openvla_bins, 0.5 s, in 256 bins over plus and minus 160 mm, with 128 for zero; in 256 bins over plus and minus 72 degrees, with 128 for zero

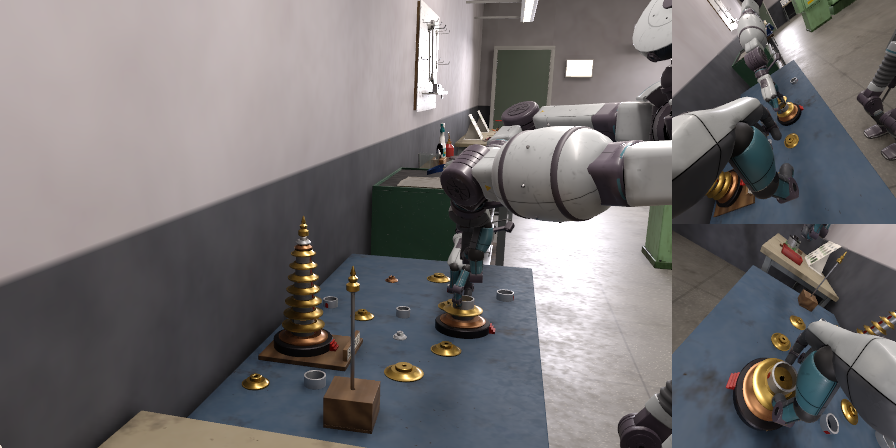R 326 196 1605, -3 98 18, -49 14 -86, 37, tips 21 18 144, 23 96 144, 9 55 80. L 275 104 1240, 0 97 24, -17 24 -96, 30, tips 24 -23 134, 24 -93 136, 9 -55 93. Base. Camera 603, 1 -98 -21

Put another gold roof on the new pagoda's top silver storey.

133 103 180 128 162 135 78 128 128 127 127 129 128 128 128 136 128 128 128 128 128 128 65 128 128 128 128 128 128 128 128 128 128 128 128
